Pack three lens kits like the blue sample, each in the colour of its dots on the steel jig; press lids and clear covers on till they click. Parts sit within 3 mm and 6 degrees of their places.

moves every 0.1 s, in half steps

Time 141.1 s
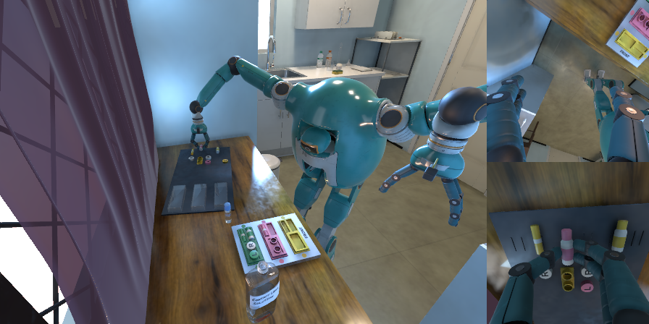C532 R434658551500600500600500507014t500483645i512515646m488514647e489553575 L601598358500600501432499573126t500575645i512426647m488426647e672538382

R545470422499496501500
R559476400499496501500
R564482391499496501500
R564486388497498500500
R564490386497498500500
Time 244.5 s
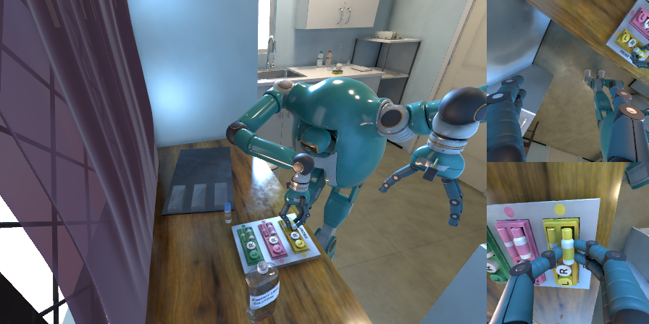C532 R540661403492599488597511523014t500485645i512515646m488516646e491599463 L601598358500600501432499573126t500575645i512426647m488426647e672538382

R501506499519500506500
R501506499514500505500
hold
R499504499
hold
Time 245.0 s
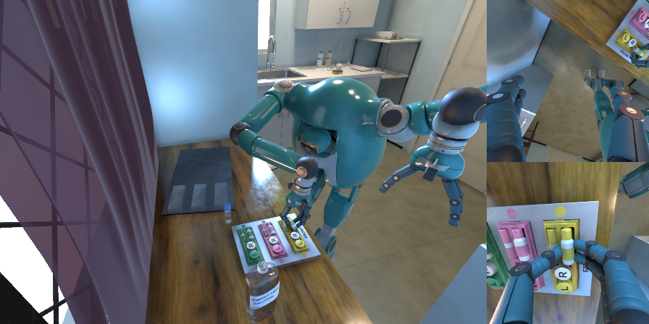C532 R540661403489599498596511524014t500485645i512515646m488516646e495598459 L601598358500600501432499573126t500575645i512426647m488426647e672538382

R500504500500500500500
hold
Rt500507498i500496499m500494498
Rt500502500i500498500m500498500
Rt500499500i500501500m500501500
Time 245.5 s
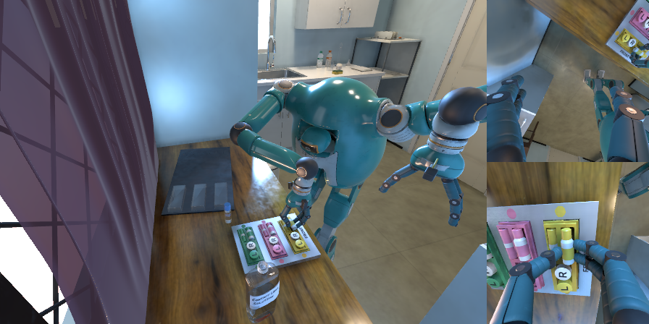C532 R540661403489599498597511524015t500484646i512515646m488516646e495598459 L601598358500600501432499573126t500575645i512426647m488426647e672538382

Rt500498499i500502500m500502500
Ri500503500m500503500
hold
R500498500500498500500i500503501m500501500
R497478500500492500500t500499501
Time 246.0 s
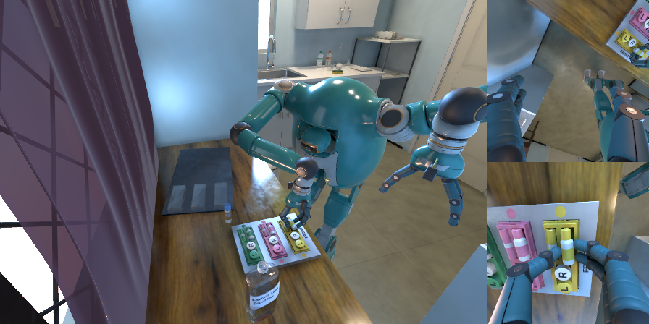C532 R540661403489599498596511524019t500482645i512517645m488519646e495598459 L601598358500600501432499573126t500575645i512426647m488426647e672538382

R493452502500482500500t500494501i500506501m500504500
R472430513501456499500t500486501i500514501m500513500
R446422525503430497500t500479500i500522501m500521500
R421430535503418497500t500482500
R406444540503416497500
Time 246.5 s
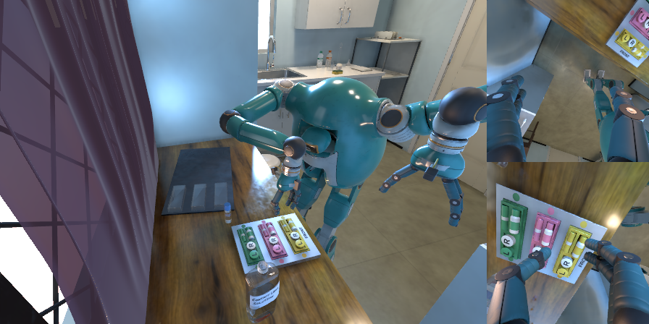C532 R529644408493600494574509567056t500463646i512536647m488536647e483587467 L601598358500600501432499573126t500575645i512426647m488426647e672538382

R399458542504414498500
R398468543503414500500
R396476545503414500500
R395482546504414501500
R394488545504414501500
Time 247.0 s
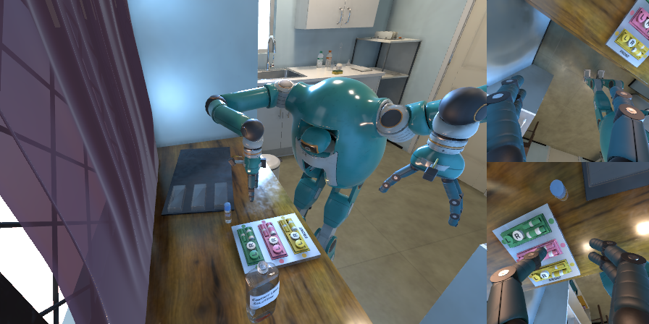C532 R501635420499600494503506600065t500458646i512540647m488540646e468579491 L601598358499600501432499573126t500575645i512426647m488426647e672538382

R394492545504414501500
R392498546504414501500
R392502546503414503500
R394508545503414503500
R395514543503412503500
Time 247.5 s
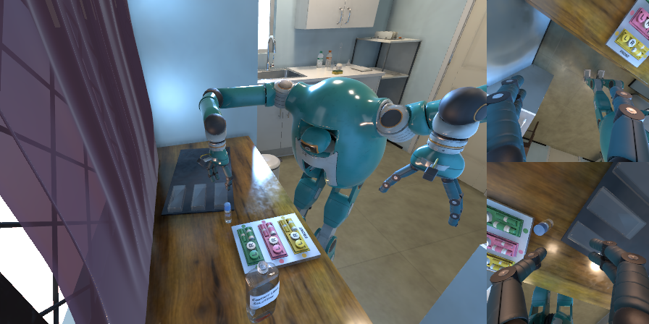C532 R474635432502600498435503576065t500458646i512540647m488540646e463577509 L601598358500600501432499573126t500575645i512426647m488426647e672538382

R396524545502412504500
R401536543502416504500
R419550535500422503500e498510520
R441558525500432503500
R470548513500456503500
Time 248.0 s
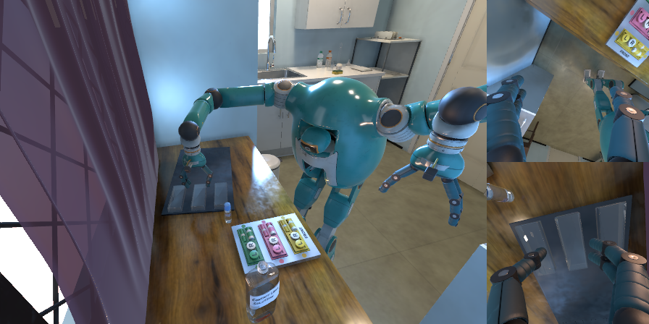C532 R449644443502600501400501510065t500458646i512540647m488540646e462580517 L601598358500600501432499573126t500575645i512426647m488426647e672538382

R490534505500480503500
R499518499
R501508499500498500500
hold
hold
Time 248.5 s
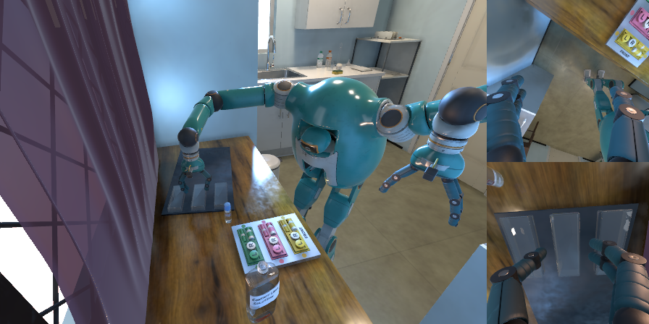C532 R446651444501600501400501494065t500458646i512540647m488540646e463582516 L601598358500600501432499573126t500575645i512426647m488426647e672538382

R502514515
R502528528500498500500
R500538527
R500542518
R501542508
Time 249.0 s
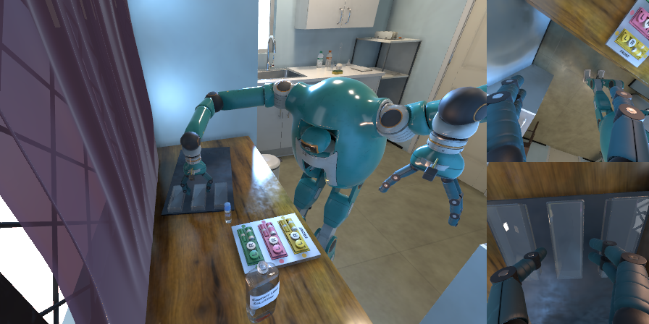C532 R446659450500600501400500494065t500458646i512540647m488540646e463585521 L601598358500600501432499573126t500575645i512426647m488426647e672538382

R500534503
R500522500
R500512500
hold
hold
